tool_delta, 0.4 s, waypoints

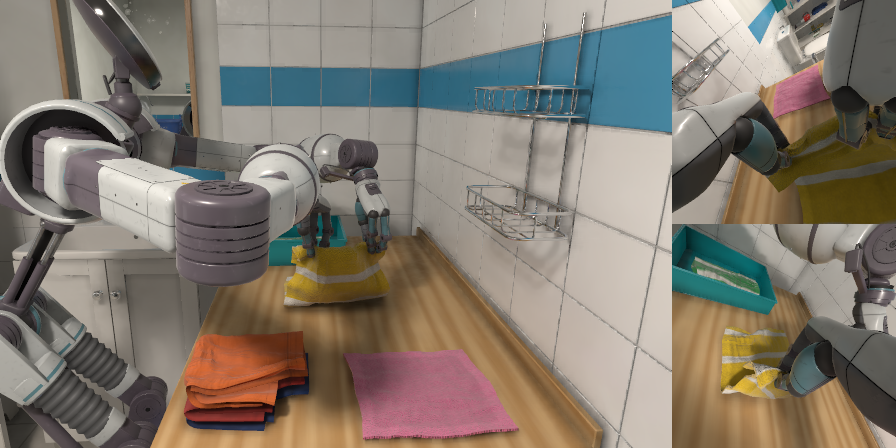R -51 368 1129, 4 100 2, 48 -4 88, 0, tips 21 42 154, 29 62 154, 5 62 153. L 95 371 1147, 4 100 -2, -41 3 91, 2, tips 18 -40 154, 26 -61 154, 6 -63 154. Base. Camera 543, 0 26 96, 100 -1 0

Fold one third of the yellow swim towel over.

R483474528502501500500t503531489i499481493m501494497 L510471529498501500498t506471490i503518493m501508496 B500500500
